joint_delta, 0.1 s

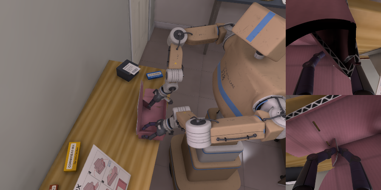R joints 94 -1 -120 90 -67 -25 123, 458 -107 44, 46 -10 -88, 47 87 15, 0, tips 0 1 141, 0 12 147. L joints 88 6 -125 97 -45 -54 77, 500 92 47, 74 -10 -66, 11 99 -2, 30, tips 0 16 151, 0 -30 152. Torso joints 506. Base. Camera 546 668 1067, -4 -64 -77, -100 5 1

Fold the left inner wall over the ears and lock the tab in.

R496500501491505510491500t500522485i500454467 L489487497475494514493485t500462478i500554470 T499 B500500500
